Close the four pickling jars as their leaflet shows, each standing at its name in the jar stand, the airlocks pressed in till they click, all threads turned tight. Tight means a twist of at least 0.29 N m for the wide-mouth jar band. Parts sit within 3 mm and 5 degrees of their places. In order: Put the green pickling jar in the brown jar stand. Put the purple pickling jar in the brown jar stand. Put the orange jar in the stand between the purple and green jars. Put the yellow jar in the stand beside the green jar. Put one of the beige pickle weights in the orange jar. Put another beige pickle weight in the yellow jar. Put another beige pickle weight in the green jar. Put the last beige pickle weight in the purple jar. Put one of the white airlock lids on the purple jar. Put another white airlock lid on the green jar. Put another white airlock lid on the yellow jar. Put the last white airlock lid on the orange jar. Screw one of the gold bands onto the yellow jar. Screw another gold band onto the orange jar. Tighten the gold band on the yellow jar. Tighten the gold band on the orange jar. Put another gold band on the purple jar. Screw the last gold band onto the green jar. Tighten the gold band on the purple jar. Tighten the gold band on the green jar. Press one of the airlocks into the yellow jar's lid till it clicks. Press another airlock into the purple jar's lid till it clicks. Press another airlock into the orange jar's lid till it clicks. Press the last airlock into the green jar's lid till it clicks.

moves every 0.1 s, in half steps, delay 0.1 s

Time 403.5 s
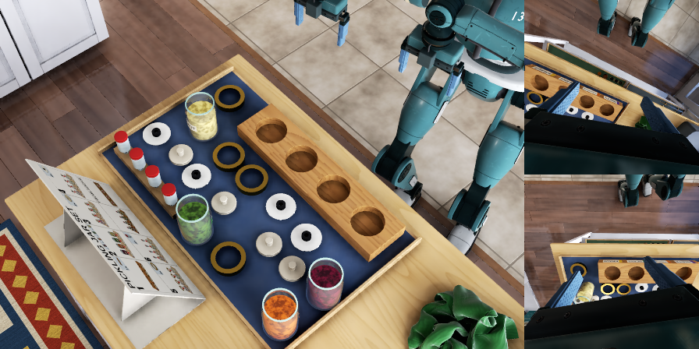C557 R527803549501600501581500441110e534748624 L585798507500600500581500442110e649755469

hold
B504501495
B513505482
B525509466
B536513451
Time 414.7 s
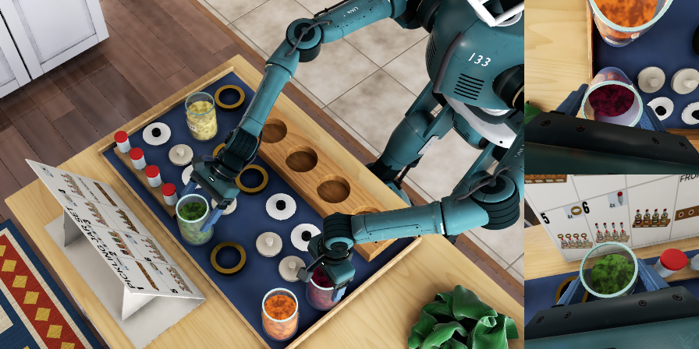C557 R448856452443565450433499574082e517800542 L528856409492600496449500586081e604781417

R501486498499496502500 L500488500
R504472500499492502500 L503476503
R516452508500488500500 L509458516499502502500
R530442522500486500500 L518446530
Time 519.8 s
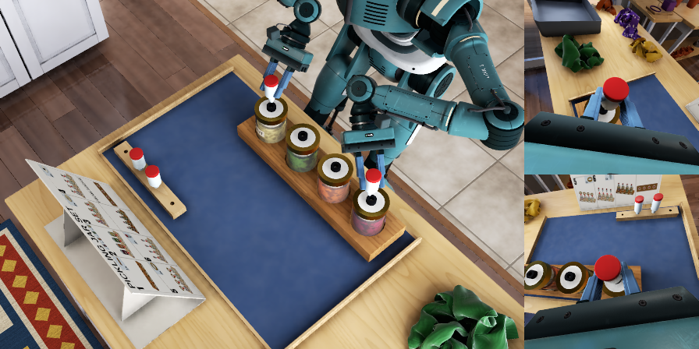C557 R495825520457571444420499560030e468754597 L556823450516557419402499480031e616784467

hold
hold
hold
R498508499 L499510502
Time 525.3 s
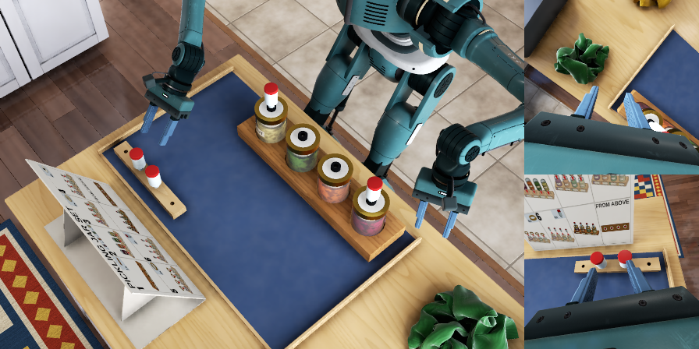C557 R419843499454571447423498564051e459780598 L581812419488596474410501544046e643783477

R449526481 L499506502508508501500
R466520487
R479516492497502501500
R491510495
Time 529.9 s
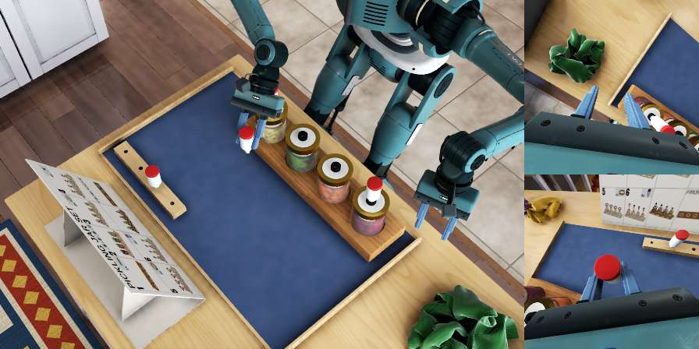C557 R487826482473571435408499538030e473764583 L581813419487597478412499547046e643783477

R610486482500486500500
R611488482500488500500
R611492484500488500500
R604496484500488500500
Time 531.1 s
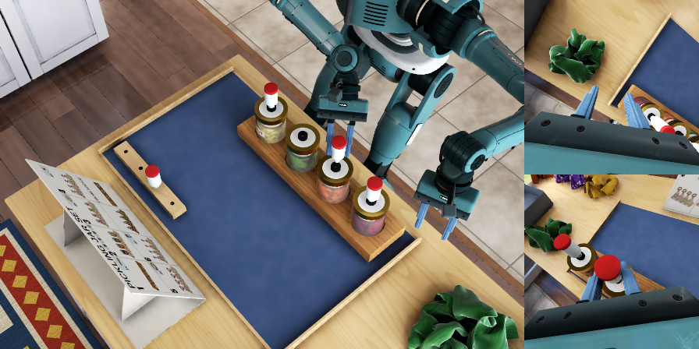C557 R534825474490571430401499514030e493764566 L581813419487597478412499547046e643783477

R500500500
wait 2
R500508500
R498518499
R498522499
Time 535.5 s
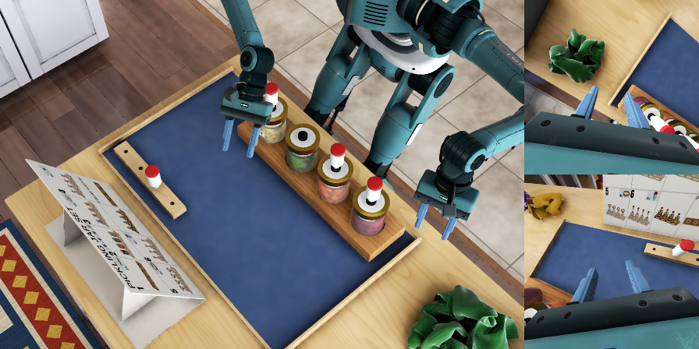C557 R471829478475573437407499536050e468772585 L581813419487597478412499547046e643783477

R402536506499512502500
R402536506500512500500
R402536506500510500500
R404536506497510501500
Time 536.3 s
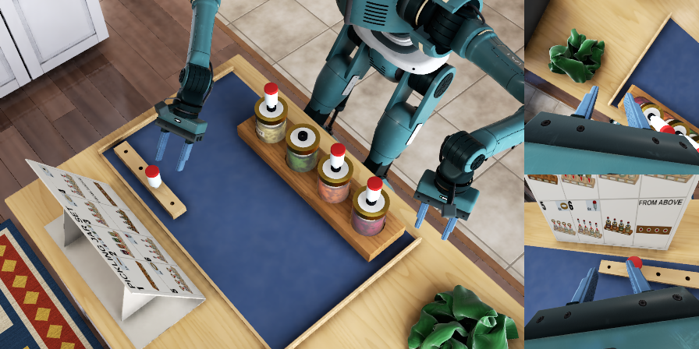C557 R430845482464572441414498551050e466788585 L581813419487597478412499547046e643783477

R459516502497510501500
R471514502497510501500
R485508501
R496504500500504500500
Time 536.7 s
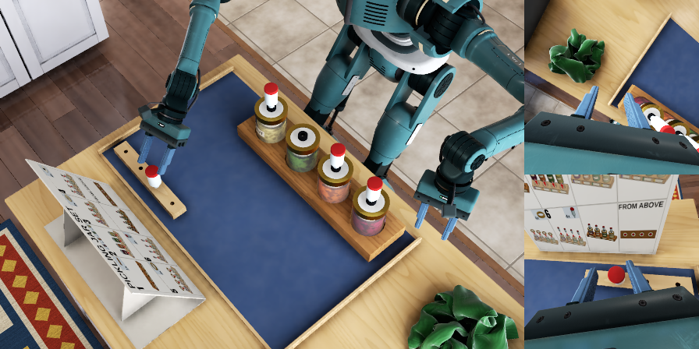C557 R421848482459571443418499558050e467791583 L581813419487597478412499547046e643783477

hold
hold
hold
R500514500
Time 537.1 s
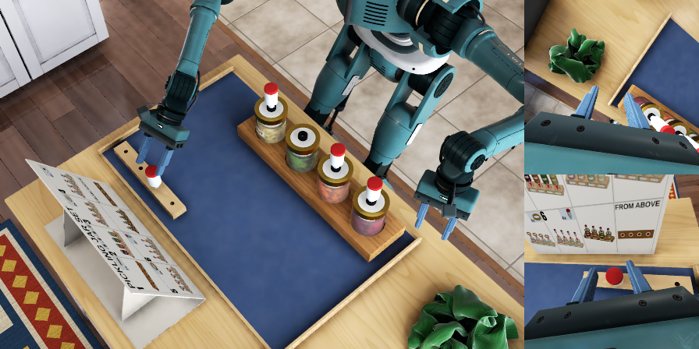C557 R421848482458571444419499558050e467791583 L581813419487597478412499547046e643783477

R500528500
R500546500
R498552499
R500550500
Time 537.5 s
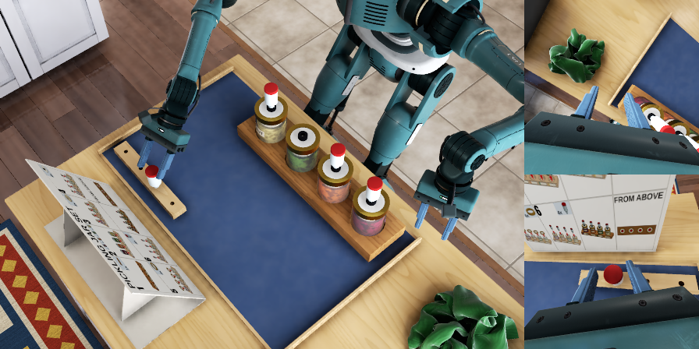C557 R421857482458571444419499558050e469797581 L581813419487597478412499547046e643783477

R501538498
R500526500
R500518500
R500508500
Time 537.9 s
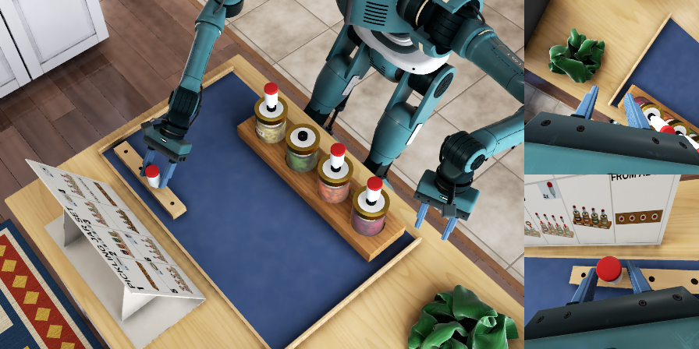C557 R421863482458571444419499558050e471801580 L581813419487597478412499547046e643783477

hold
hold
R500500500500500500467
R500500500
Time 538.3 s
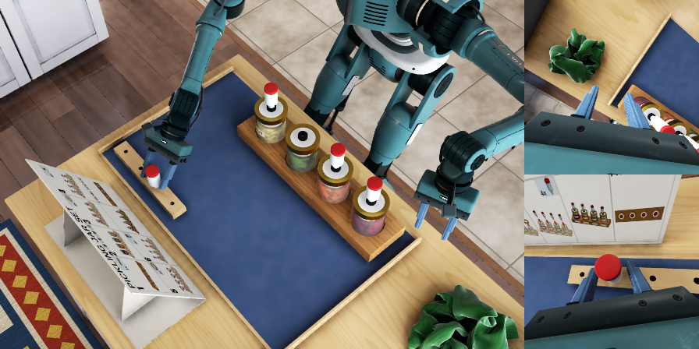C557 R421864482458571444419499558050e471801580 L581813419487597478412499547046e643783477

hold
hold
hold
hold
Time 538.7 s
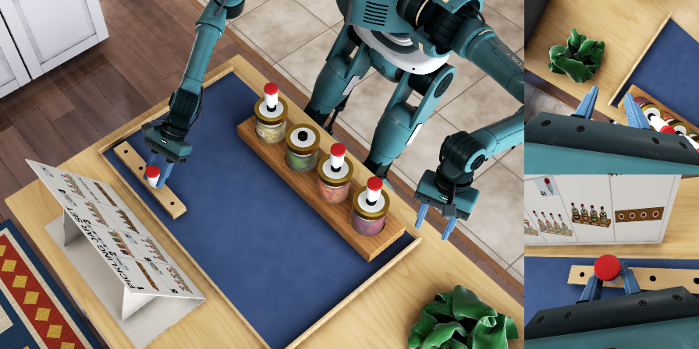C557 R421864482458571444419499558030e471801580 L581813419487597478412499547046e643783477

R500498500
R500488500
R502474501
R514460503e484458513
R532450506
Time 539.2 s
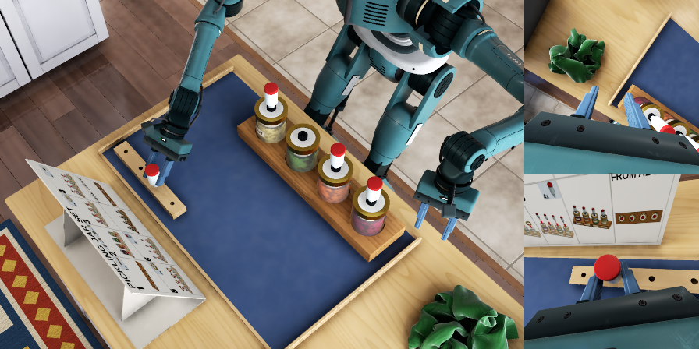C557 R422860482458571443419499558030e469796581 L581813419487597478412499547046e643783477

R553446512
R576448514
R588450516
R592452518
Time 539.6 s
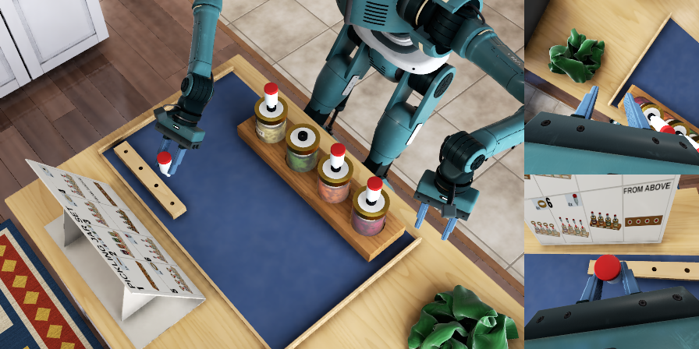C557 R437847485458571443419499558030e465783587 L581813419487597478412499547046e643783477

R592454518
R594452516e507450505
R595452514e513450499
R597454515
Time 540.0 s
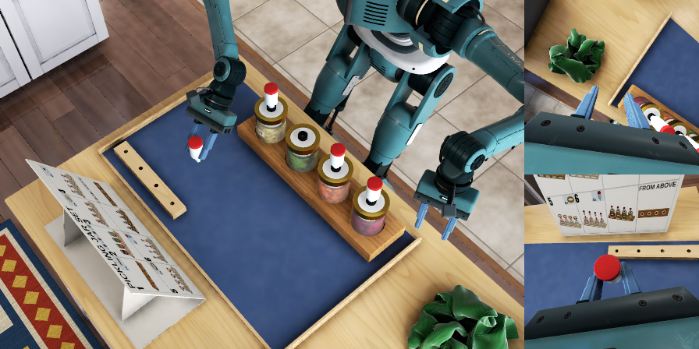C557 R455838488458571443419499559030e466772588 L581813419487597478412499547046e643783477

R596456517
R596458517
R597460515
R599462516e534462479
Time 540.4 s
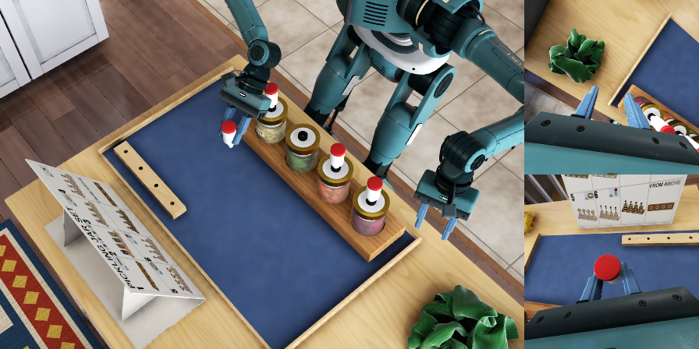C557 R478828491458571443419499558030e470764587 L581813419487597478412499547046e643783477

R601466517
R601472517
R598482518
R592490518
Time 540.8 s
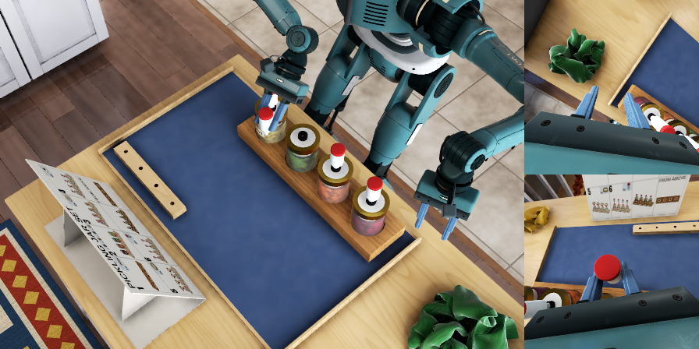C557 R497822494458571443419500559030e478758581 L581813419487597478412499547046e643783477

R578502514e539488470
R560512510
R538518506
R520520503
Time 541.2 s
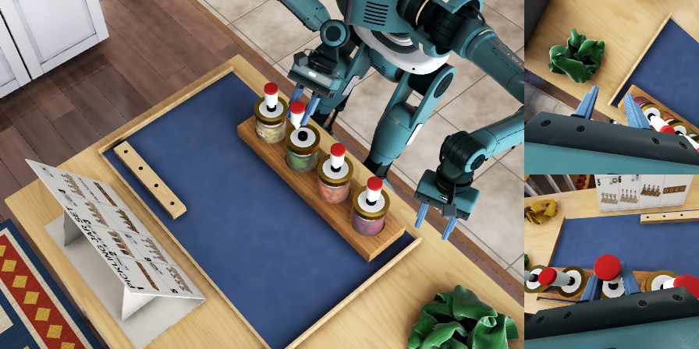C557 R513823497458571443419500559030e484757576 L581813419487597478412499547046e643783477

R508516501
R502508501
hold
hold
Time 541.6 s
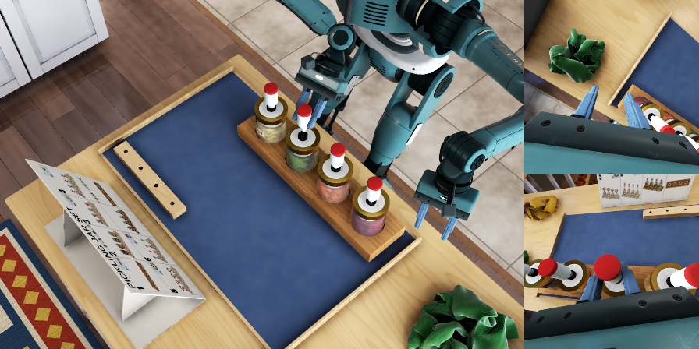C557 R514825497459571443419500559030e485758575 L581813419487597478412499547046e643783477

R500508500
R498518499
R499522497
R500520500
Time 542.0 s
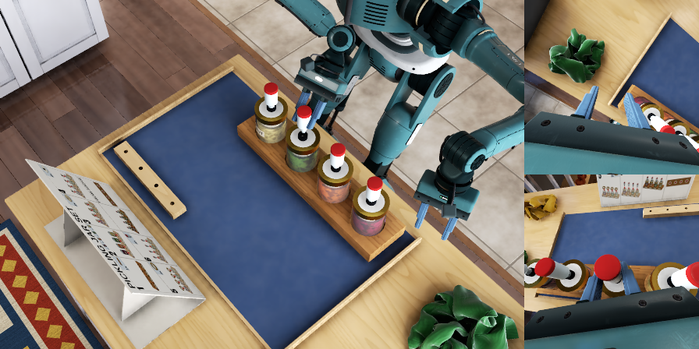C557 R514828497459571443419500559030e485760574 L581813419487597478412499547046e643783477

R500520500
R500520500
R500520500
R502518501
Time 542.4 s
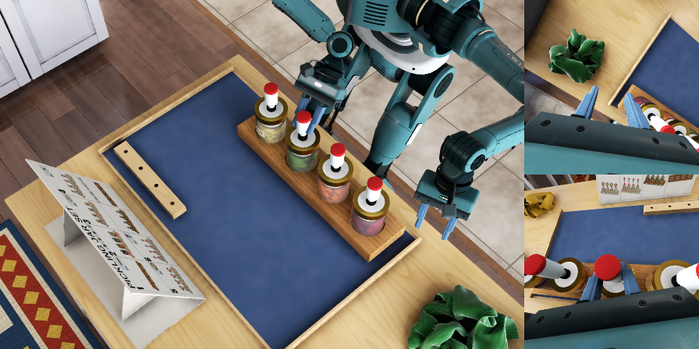C557 R514832497458571443419500559030e485762573 L581813419487597478412499547046e643783477

R502522501502500501500
R500526500
R500524500
R500520500
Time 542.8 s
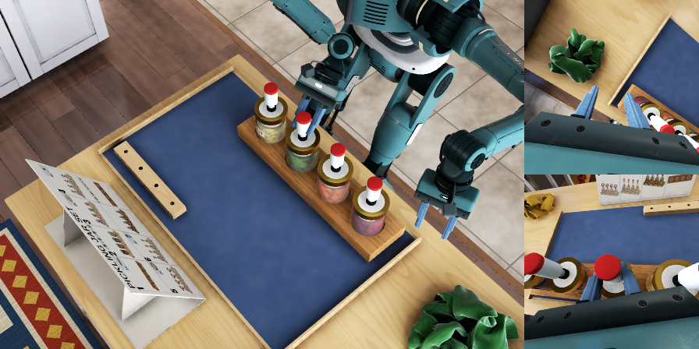C557 R514832497457570442419499559030e485762572 L581813419487597477412499547046e643783477

R500510500
R500500500
R500496500
hold
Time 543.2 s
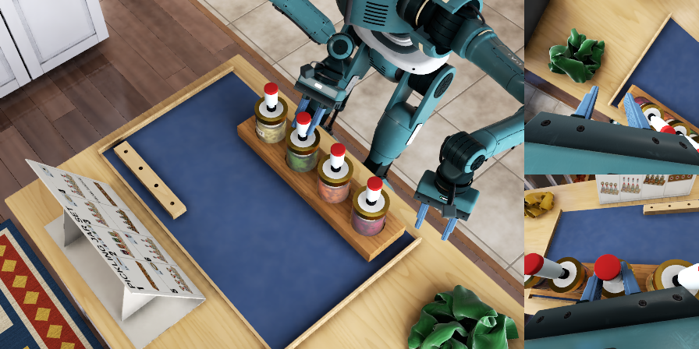C557 R514832497458571443419499559030e485762572 L581813419487597478412499547046e643783477

hold
hold
R500500500
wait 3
R500500500500500500516
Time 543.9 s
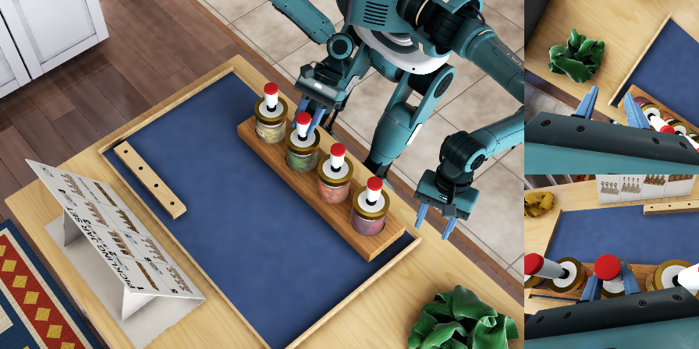C557 R514832497458571443419499559031e485762572 L581813419487597478412499547046e643783477

hold
hold
hold
hold
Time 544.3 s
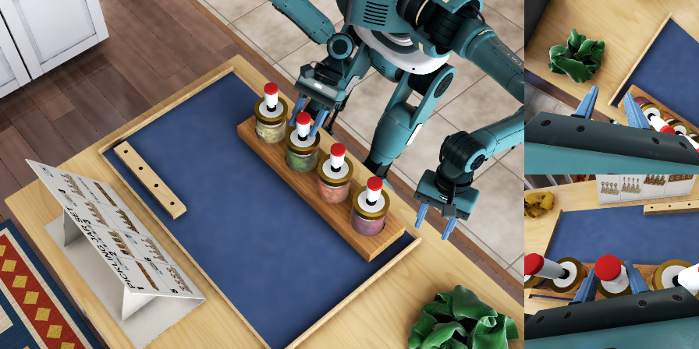C557 R514832497458571443419499559046e485762572 L581813419487597478412499547046e643783477

R502490501
R502476501
R499458502
R499442502
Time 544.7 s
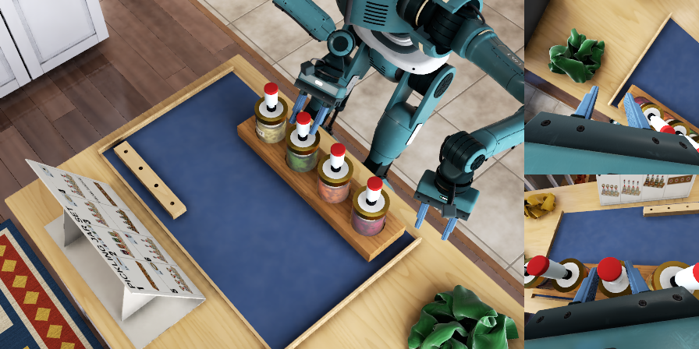C557 R514827497458571443419499559046e485760574 L581813419487597478412499547046e643783477

R492428510
R482420519500500500540
R476416525500500500540e482456549
R476416525500500500540e485458550
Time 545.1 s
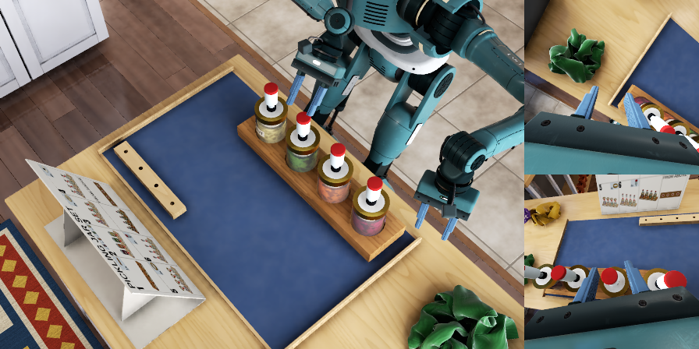C557 R510807501458571443419500559046e482751582 L581813419487597478412499547046e643783477

R479428522500500500540e487466544
R481442521502500501540e488476536
R483460517502500501537
R486478514
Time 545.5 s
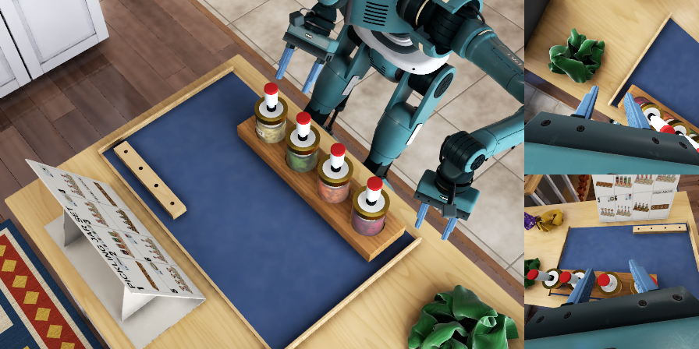C557 R507797505459571443419499558070e479746590 L581813419487597478412499547046e643783477

R493494508
R497500503
hold
hold
